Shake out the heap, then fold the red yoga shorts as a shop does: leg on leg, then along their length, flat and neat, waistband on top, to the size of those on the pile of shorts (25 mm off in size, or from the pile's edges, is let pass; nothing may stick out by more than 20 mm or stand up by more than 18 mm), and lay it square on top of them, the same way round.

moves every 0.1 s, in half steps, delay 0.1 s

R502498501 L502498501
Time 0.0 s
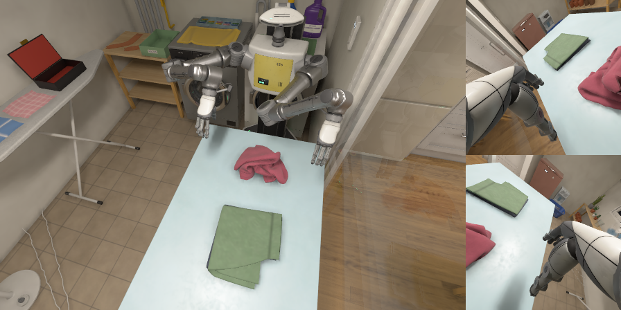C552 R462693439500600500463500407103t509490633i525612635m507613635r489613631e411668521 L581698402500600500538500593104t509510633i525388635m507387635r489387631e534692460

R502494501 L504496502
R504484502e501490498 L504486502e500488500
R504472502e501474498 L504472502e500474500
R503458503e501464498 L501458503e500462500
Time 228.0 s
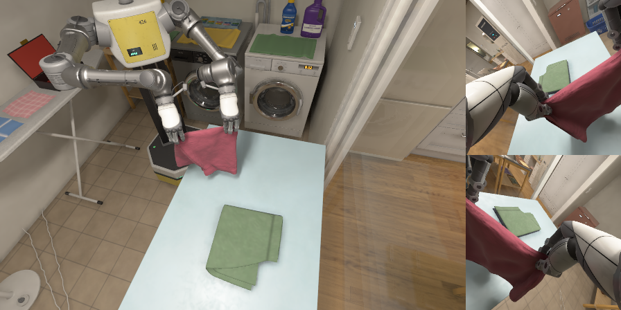C552 R436670399500600496531496405002t516534634i525552635m502554636r488551632e340608429 L483670410501600495480505598002t516466635i525449635m509446637r489447632e484665513

R470494442499482497500t505537484 L462494471498482499500t506458481
R471496445499482497500t505537484 L462494471498484499500t505458481
R471496445498482499500t505537484 L463496474498484499500t505458481
R473496445498484499500t505537484 L463496474499484497500t505458481
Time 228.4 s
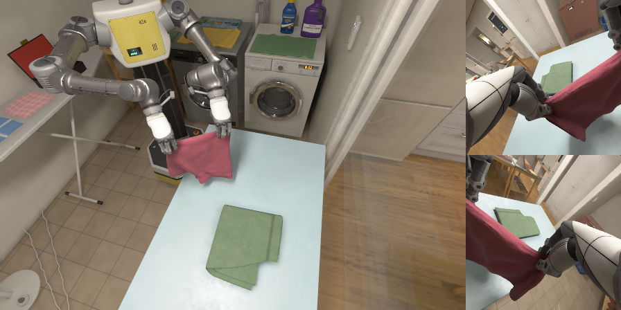C552 R430670386502600495543495410002t516534634i525552635m502554636r488551632e332610428 L476670403502600494467506594002t516466635i525449635m509446637r489447632e478664506

R476496449499484497500t505537484 L465496475499484497500t505458481
R479498452499484497500t505537484 L468496478498484499500t505458481
R480496455498486499500t505537484 L468496478500486500500t505458481
R480496459498486499500t505537484 L472498480500486500500t505458481
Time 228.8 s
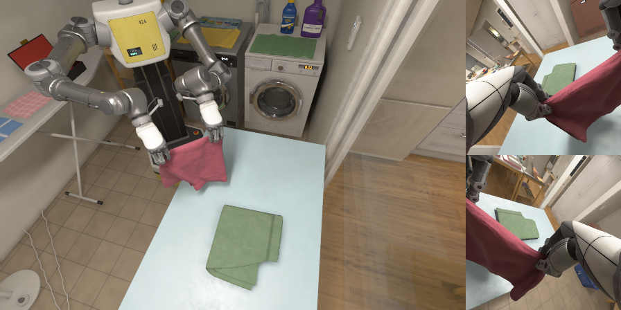C552 R425669375503600495553494416002t516534634i525552635m502554636r488551632e327613427 L469669397503600494456507590002t516466635i525449635m509446637r489447632e471663500

R483498463498488499500t505537484 L475496481498488499500t505458481
R487498473498492499500t505537484 L480496490498492499500t505458481
Rt505537484 Lt505458481
R499498502500498500500t505537484 L498496504500498500500t505458481
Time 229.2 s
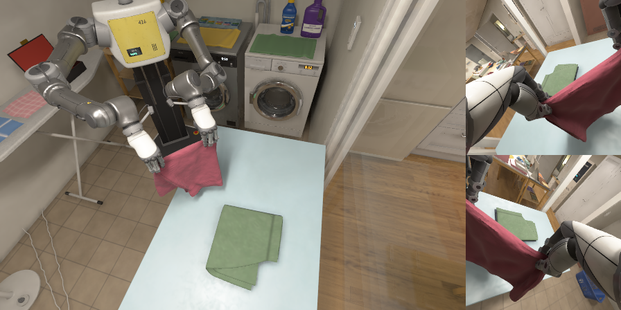C552 R422669366503600494560493420002t516534634i525552635m502554636r488551632e326615427 L463669393504600494449507586002t516466635i525449635m509446637r489447632e465661495

Rt505537484 Lt505458481
Rt505537484 Lt505458481
Rt505537484 Lt505458481
Rt505537484 Lt505458481
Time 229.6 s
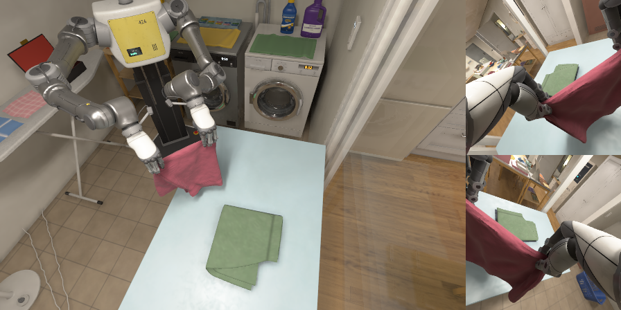C552 R422669366503600494561494421002t516534634i525552635m502554636r488551632e326616427 L463669393504600494448507585002t516466635i525449635m509446637r489447632e464661495

R498496504t505537484 Lt505458481
Rt505537484 Lt505458481
Rt505537484 Lt505458481
Rt505537484 Lt505458481
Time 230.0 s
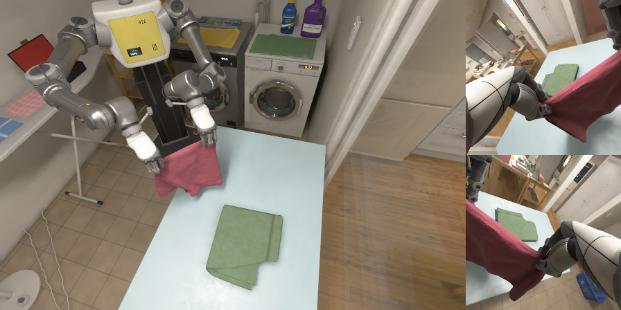C552 R422669366503600494561494421002t516534634i525552635m502554636r488551632e326616427 L463669393504600494448507585002t516466635i525449635m509446637r489447632e464661495

Rt505537484 Lt505458481
Rt505537484 Lt505458481
Rt505537484 Lt505458481
Rt505537484 Lt505458481
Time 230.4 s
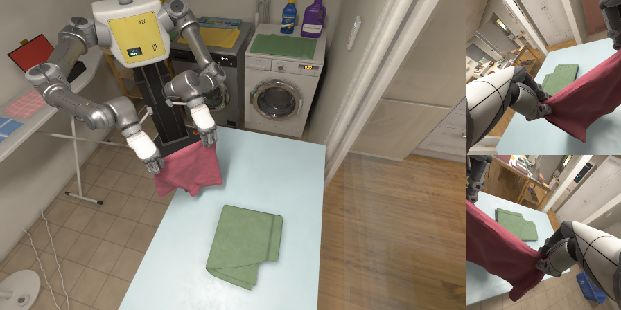C552 R422669366503600494561494421002t516534634i525552635m502554636r488551632e326616427 L463669393504600494448507585002t516466635i525449635m509446637r489447632e464661495

Rt505537484 Lt505458481
Rt505537484 Lt505458481
Rt505537484 Lt505458481
Rt505537484 Lt505458481
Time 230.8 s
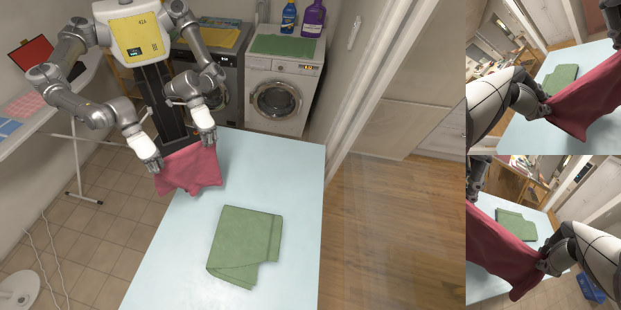C552 R422669366503600494561494421002t516534634i525552635m502554636r488551632e326616427 L463669393504600494448507585002t516466635i525449635m509446637r489447632e464661495

Rt505537484 Lt505458481
Rt505537484 Lt505458481
Rt505537484 Lt505458481
Rt505537484 Lt505458481
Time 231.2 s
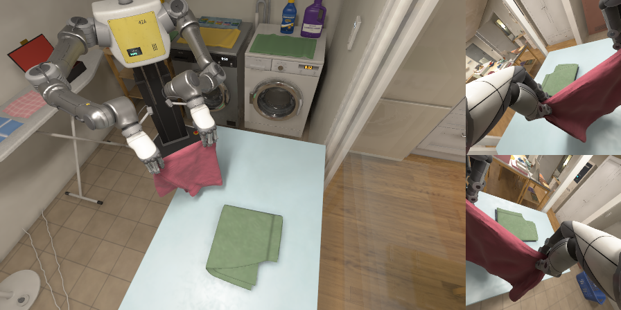C552 R422669366503600494561494421002t516534634i525552635m502554636r488551632e326616427 L463669393504600494448507585002t516466635i525449635m509446637r489447632e464661495

Rt505537484 Lt505458481
Rt505537484 Lt505458481
Rt505537484 Lt505458481
Rt505537484 Lt505458481
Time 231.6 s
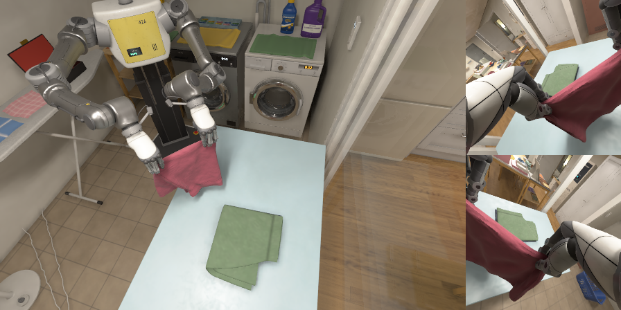C552 R422669366503600494561494421002t516534634i525552635m502554636r488551632e326616427 L463669393504600494448507585002t516466635i525449635m509446637r489447632e464661495

Rt505537484 Lt505458481
Rt505537484 Lt505458481
Rt505537484 Lt505458481
Rt505537484 Lt505458481
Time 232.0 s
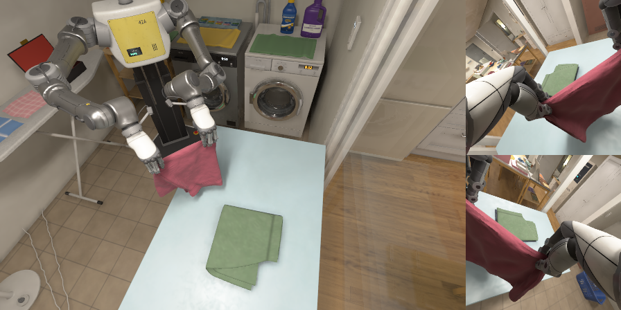C552 R422669366503600494561494421002t516534634i525552635m502554636r488551632e326616427 L463669393504600494448507585002t516466635i525449635m509446637r489447632e464661495

Rt505537484 Lt505458481 B502498502
Rt505537484 Lt505458481 B505494505
Rt505537484 Lt505458481 B510488509
Rt505537484 Lt505458481 B514483513
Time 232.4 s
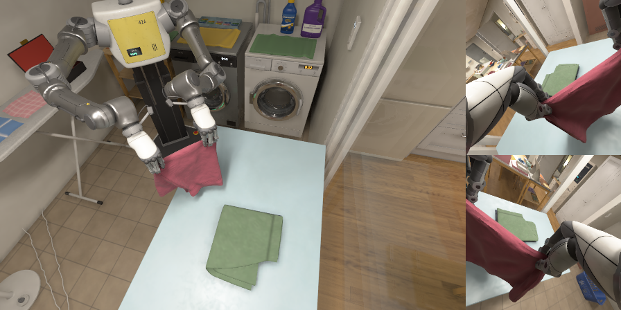C552 R423669366503600494561493421002t516534634i525552635m502554636r488551632e326616425 L464669393504600494448507585002t516466635i525449635m509446637r489447632e464661495

Rt505537484 Lt505458481 B519478517
Rt505537484 Lt505458481 B522474521
Rt505537484 Lt505458481 B526470525
Rt505537484 Lt505458481 B530466528
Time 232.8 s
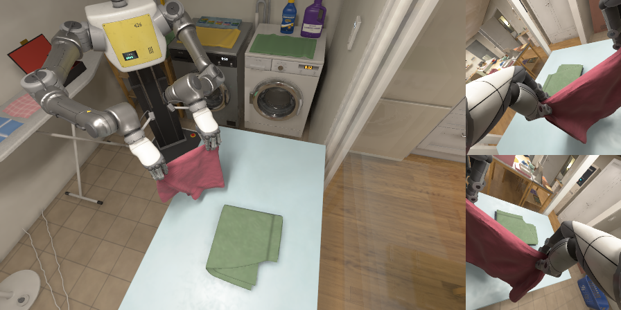C552 R427669358504600495565494424002t516534634i525552635m502554636r488551632e328616414 L467669387504600495444507582002t516466635i525449635m509446637r489447632e463661489

Rt505537484 Lt505458481 B534461531
Rt505537484 L500498500t505458481 B537458534
Rt505537484 Lt505458481 B540455537
Rt505537484 Lt505458481 B543452539
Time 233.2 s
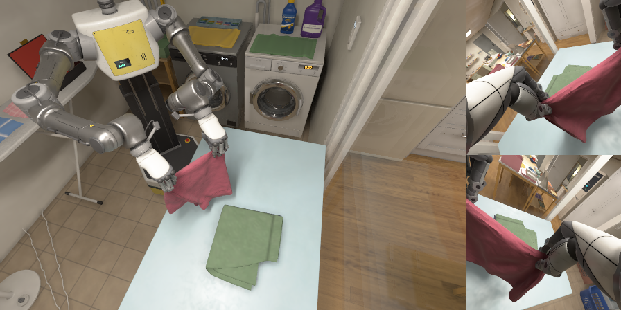C552 R437669346504600495571493430002t516534634i525552635m502554636r488551632e333616392 L474669379505600495437507577002t516466635i525449635m509446637r489447632e461661480

Rt505537484 Lt505458481 B545450541
Rt505537484 Lt505458481 B547448543
Rt505537484 Lt505458481 B548446544
Rt505537484 Lt505458481 B550445545
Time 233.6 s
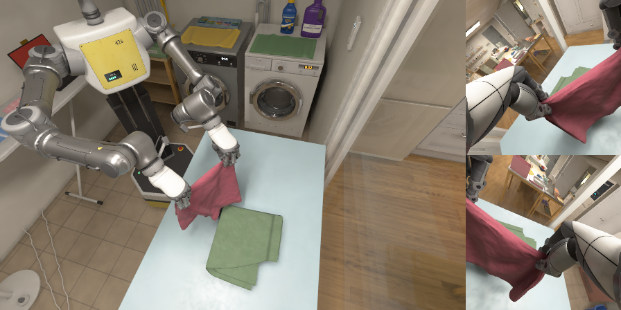C552 R452669331505600496579494439002t516534634i525552635m502554636r488551632e344616364 L485669367505600496428507569002t516466635i525449635m509446637r489447632e460661466

Rt505537484 Lt505458481 B550444546
Rt505537484 Lt505458481 B551444546
Rt505537484 Lt505458481 B550444546
Rt505537484 Lt505458481 B550444545
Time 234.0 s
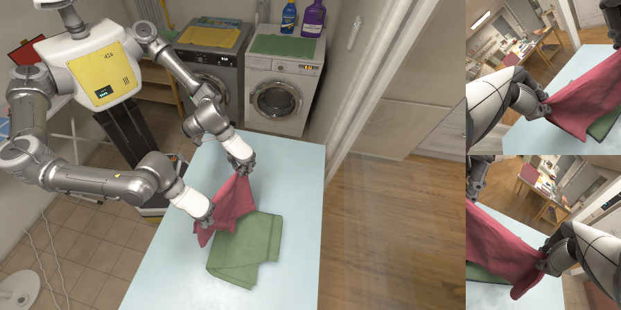C552 R471669316505600496587494450002t516534634i525552635m502554636r488551632e359616335 L498669356506600496419507559002t516466635i525449635m509446637r489447632e460661451

Rt504537484 Lt505458481 B549445545
Rt504537484 Lt505458481 B548447544
Rt504537484 Lt505458481 B546449542
Rt504537484 Lt505458481 B544451540
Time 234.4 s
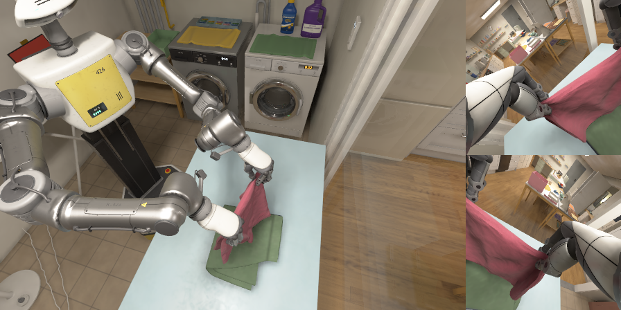C552 R491669304506600497592494462002t516534634i525552635m502554636r488551632e377616308 L513669348506600497412507547002t516466635i525449635m509446637r489447632e462661437

Rt504537484 Lt505458481 B542453538
Rt504537484 Lt505458481 B539456536
Rt504537484 Lt505458481 B536460533
Rt504537484 Lt505459481 B532463530
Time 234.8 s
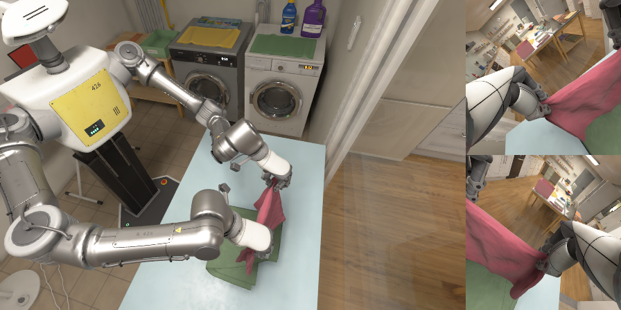C552 R509669296506600498596494473002t516534634i525552635m502554636r488551632e396615287 L526669342507600498407507537002t516466635i525449635m509446637r489447632e466661425

Rt504537484 Lt505459481 B528467526
Rt504537484 Lt505458481 B525472523
Rt504537484 Lt505458481 B521476520
Rt504537484 Lt505458481 B517480516
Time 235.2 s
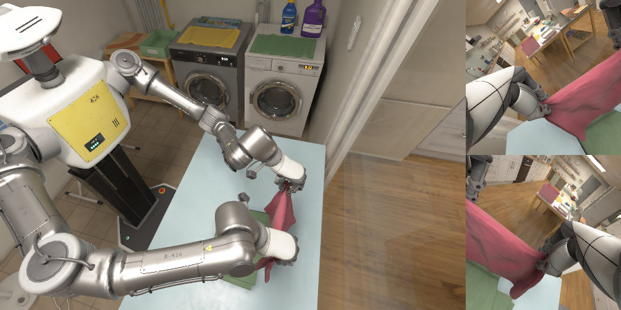C552 R523669291506600498598494481002t516534634i525552635m502554636r488551632e410615273 L536669339507600499405507530002t516466635i525449635m509446637r489447632e469661416

Rt504537484 Lt505459481 B512485512
Rt504537484 Lt505459481 B508491507
Rt504537484 Lt505458481 B504496503
Rt504537484 Lt505458481
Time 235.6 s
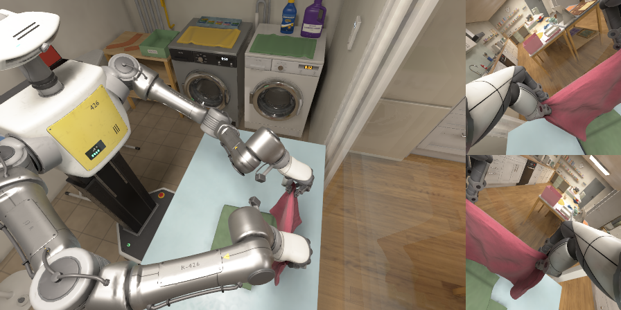C552 R529670289506600499599494484002t516534634i525552635m502554637r488551632e418615267 L541669337507600499404507526002t516466635i525449635m509446637r489447632e471661413

Rt504537484 Lt505458481
Rt504537484 Lt505459481
Rt504537484 Lt505459481
Rt504537483 Lt505458481
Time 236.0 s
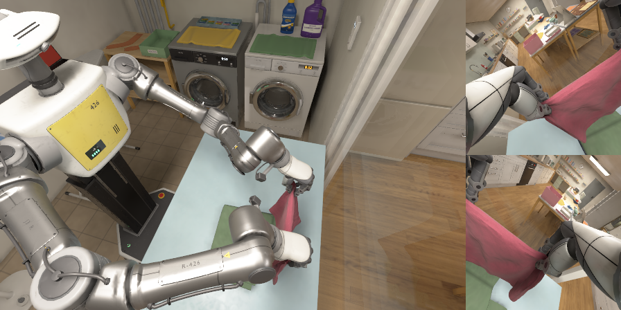C552 R529669290506600498599493485002t516534634i525552635m502554637r488551632e418615267 L541669338507600499404507526002t516466635i525449635m509446637r489447632e471661413

Rt504537483 Lt505458481
Rt504537484 Lt505458481
Rt504537484 Lt505459481
Rt504537484 Lt505459481
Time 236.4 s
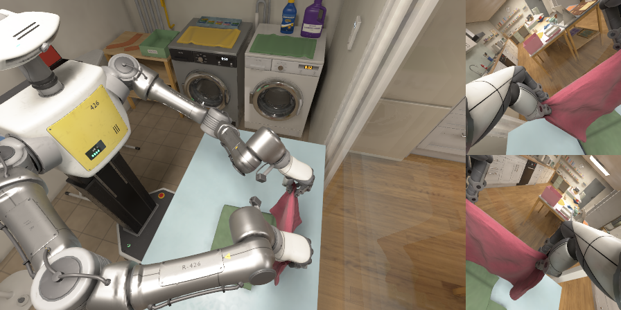C552 R530669290506600498599494485002t516534634i525552635m502554637r488551632e418616267 L541669338507600499404507526002t516466635i525449635m509446637r489447632e471661412

Rt505537483 Lt505458481
Rt505537483 Lt505458481
Rt505537483 Lt505458481
Rt504537484 Lt505459481
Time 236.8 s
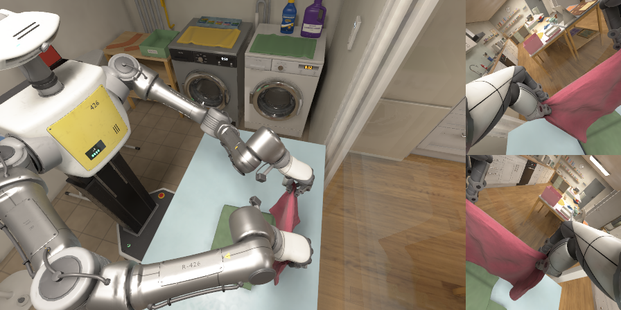C552 R530669290506600498599494485002t516534634i525552635m502554637r488551632e418616267 L541669338507600499404507526002t516466635i525449635m509446637r489447632e471661412

Rt504537484 Lt505459481
Rt505537483 Lt505458481
Rt505537483 Lt505458481
Rt505537483 Lt505458481
